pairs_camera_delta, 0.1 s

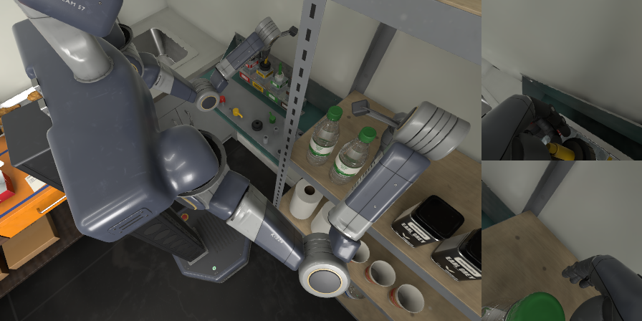R 344 -33 578, 7 49 87, 58 -73 36, 96, tips 15 -12 123, 21 106 124, 4 106 125, -13 107 122, -28 104 102. L 97 -424 1027, 9 48 87, 23 84 -49, 0, tips 12 -58 112, 23 -70 125, 6 -69 125, -10 -40 66, -21 -39 60. Base. Camera 1744, -7 -48 -87

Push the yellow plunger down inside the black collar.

R: position x=+3 y=+1 z=+1 rotation rx=+0.0 ry=-0.1 rz=+0.1 | L: position x=+7 y=+12 z=+8 rotation rx=+0.0 ry=+3.4 rz=+9.0 grip=+17 thumb thumb_x=+3 thumb_y=+23 thumb_z=+12 index index_x=+0 index_y=+4 index_z=+0 middle middle_x=+0 middle_y=+4 middle_z=+0 ring ring_x=+0 ring_y=+0 ring_z=-1 little little_x=+0 little_y=+0 little_z=+0 | base forward=+0 left=+0 turn_left=+0.0
